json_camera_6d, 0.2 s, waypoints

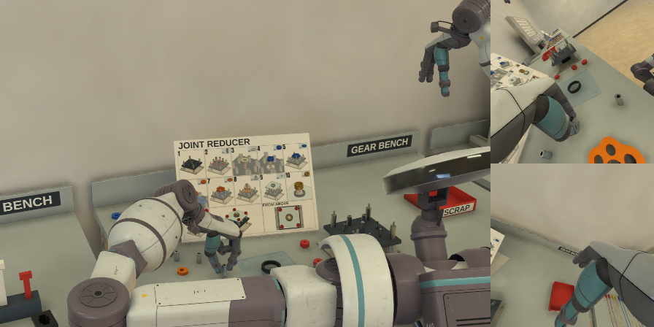R 540 -228 1834, -2 92 40, -14 -40 91, 119, tips 21 -13 152, 30 130 154, 6 130 155. L -55 271 1717, 2 91 41, -88 22 -43, 1, tips 22 -41 153, 24 -71 155, 9 -54 87. Base. Camera 959, 2 -92 -39
{"right": {"position": [0.540, -0.228, 1.834], "rotation": [-0.990, 0.039, -0.138, -0.142, -0.395, 0.908], "gripper": 0.119, "thumb": [0.021, -0.013, 0.152], "index": [0.030, 0.130, 0.154], "middle": [0.006, 0.130, 0.155]}, "left": {"position": [-0.055, 0.271, 1.717], "rotation": [0.481, 0.353, -0.803, -0.877, 0.217, -0.429], "gripper": 0.001, "thumb": [0.022, -0.041, 0.153], "index": [0.024, -0.071, 0.155], "middle": [0.009, -0.054, 0.087]}, "base": [0.000, 0.000, 0.000]}

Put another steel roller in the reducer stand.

{"right": {"position": [0.540, -0.228, 1.834], "rotation": [-0.990, 0.038, -0.138, -0.142, -0.395, 0.908], "gripper": 0.119, "thumb": [0.021, -0.013, 0.152], "index": [0.030, 0.130, 0.154], "middle": [0.006, 0.130, 0.155]}, "left": {"position": [-0.053, 0.243, 1.706], "rotation": [0.473, 0.355, -0.806, -0.881, 0.214, -0.422], "gripper": 0.000, "thumb": [0.022, -0.048, 0.151], "index": [0.025, -0.065, 0.153], "middle": [0.009, -0.054, 0.083]}, "base": [0.000, 0.000, 0.000]}
